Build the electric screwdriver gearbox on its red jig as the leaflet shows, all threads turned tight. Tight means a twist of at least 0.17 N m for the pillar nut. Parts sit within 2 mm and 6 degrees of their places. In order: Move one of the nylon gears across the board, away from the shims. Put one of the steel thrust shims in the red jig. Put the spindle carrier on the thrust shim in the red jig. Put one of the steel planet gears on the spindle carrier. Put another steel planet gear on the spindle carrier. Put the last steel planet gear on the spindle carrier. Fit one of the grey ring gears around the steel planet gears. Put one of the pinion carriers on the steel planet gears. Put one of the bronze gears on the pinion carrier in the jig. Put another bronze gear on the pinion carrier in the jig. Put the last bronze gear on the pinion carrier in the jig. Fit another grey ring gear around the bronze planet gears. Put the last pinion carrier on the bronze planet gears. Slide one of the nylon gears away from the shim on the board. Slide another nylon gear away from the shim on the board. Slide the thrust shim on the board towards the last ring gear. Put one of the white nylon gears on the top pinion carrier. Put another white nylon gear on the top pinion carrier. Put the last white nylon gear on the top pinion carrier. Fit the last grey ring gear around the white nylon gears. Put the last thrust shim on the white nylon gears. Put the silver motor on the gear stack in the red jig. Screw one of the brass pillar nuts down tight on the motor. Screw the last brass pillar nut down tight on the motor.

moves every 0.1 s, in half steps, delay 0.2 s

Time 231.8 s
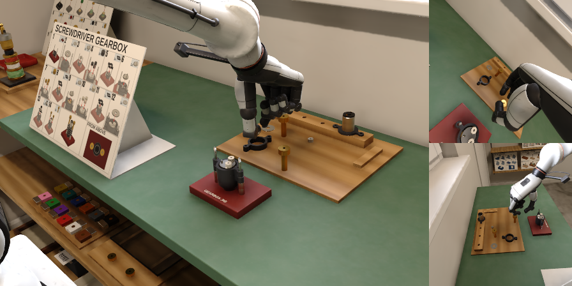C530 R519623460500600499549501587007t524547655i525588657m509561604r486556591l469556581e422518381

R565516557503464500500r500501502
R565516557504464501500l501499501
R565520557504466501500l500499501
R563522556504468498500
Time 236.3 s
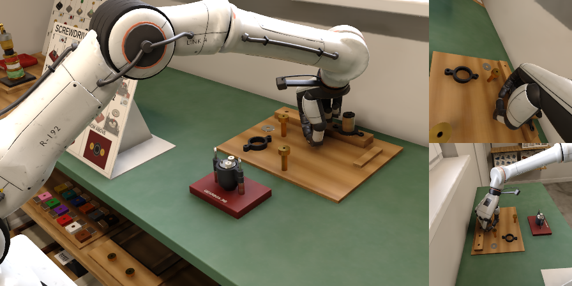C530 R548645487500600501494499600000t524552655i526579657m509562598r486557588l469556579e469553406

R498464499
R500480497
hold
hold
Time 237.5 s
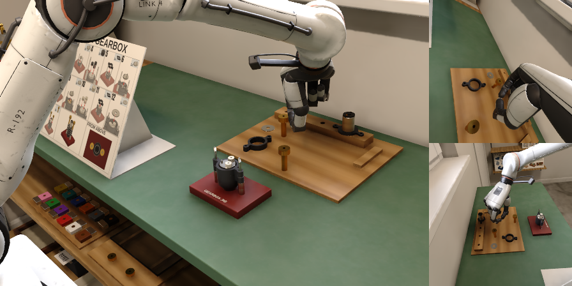C530 R536630477501600502503498600000t525553655i526579657m509562593r486559583l470558575e455536398

R419474431499516502500
R419474431496516502500r499502498
R417472430496514502500
R421476432498514503500
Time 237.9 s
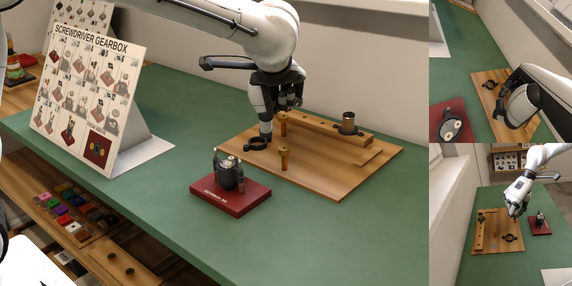C530 R520625464501600503515497599000t525553655i526579657m509564590r486560580l469559573e435522386

R422482433498514503500
R434496445498512503500
R452510460498510503500
R474528478
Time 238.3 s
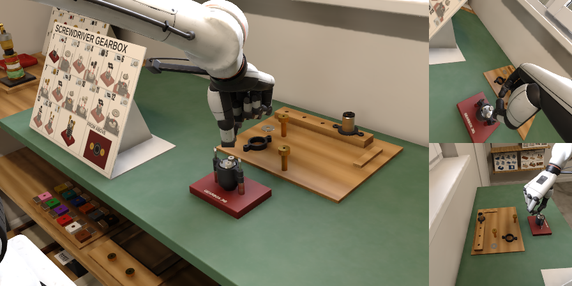C530 R501620447502600502528497596000t525553654i526579657m509564590r485561579l469559573e412516375

R490536493
R500526500t500506497i502493496m500501499
Rt499504498i501495497
Rm500500501r500500501
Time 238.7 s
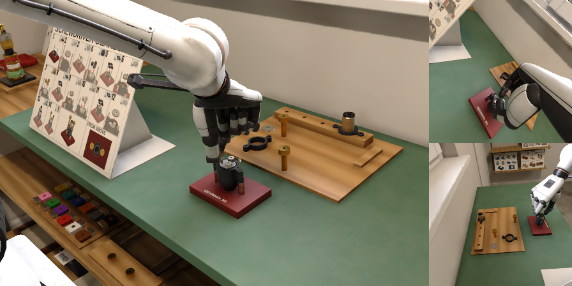C530 R496626443500600502531498595000t525553654i526579657m509564590r485561579l469559573e406516372

Rt499503499i500496498m500499502l501500501
Rt500504498i501495497m500499503r500499502l501499502
R501500498t501506497i502493496m500500501r500500501l501500501
R503502500t501507497m500500499r500500499
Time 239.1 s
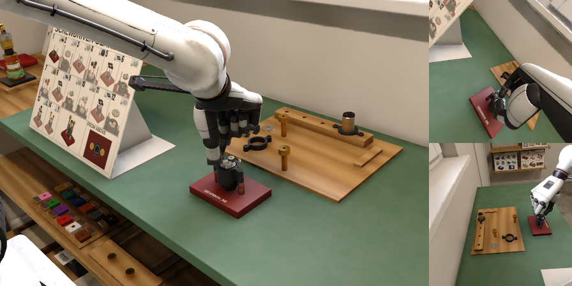C530 R496626443500600501531499595000t524552655i526579657m509563590r486561580l469559573e407516372

R500506500r500501498l500501499
R500508500
hold
hold
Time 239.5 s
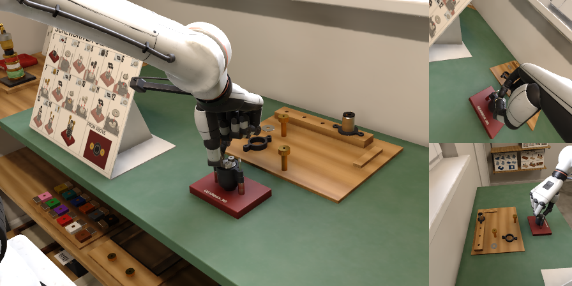C530 R496627443500600501531499595000t525552655i527579657m509563590r486561580l469559573e408516372

R498500499i501492496m500501499l500500499
hold
Rt501508496
Rl501500500
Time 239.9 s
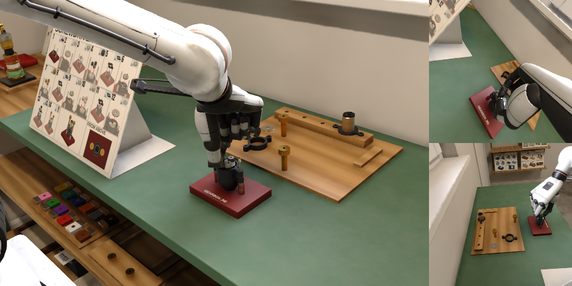C530 R496628443500600501531499595000t525552655i527579657m509564589r486561580l468560572e408516373

hold
R500500500
R500502500
hold
